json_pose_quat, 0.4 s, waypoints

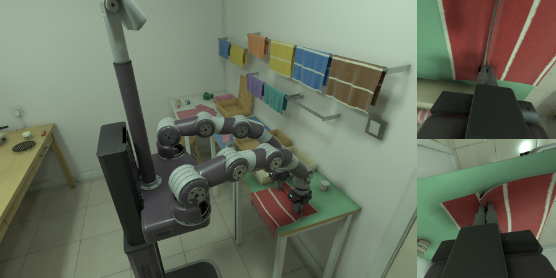R 585 -80 14, 0 0 -100, -100 1 0, 8. L 583 92 14, -1 0 -100, -100 0 1, 3. Base. Camera -22 -774 927, 23 83 -50, 95 -30 -6
{"right": {"position": [0.585, -0.080, 0.014], "rotation": [0.001, -0.705, 0.709, 0.001], "gripper": 0.008}, "left": {"position": [0.583, 0.092, 0.014], "rotation": [0.003, 0.707, -0.707, -0.001], "gripper": 0.003}, "base": [0.000, 0.000, 0.000]}

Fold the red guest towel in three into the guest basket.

{"right": {"position": [0.585, -0.080, 0.019], "rotation": [0.004, -0.705, 0.709, -0.001], "gripper": 0.006}, "left": {"position": [0.583, 0.091, 0.016]}}
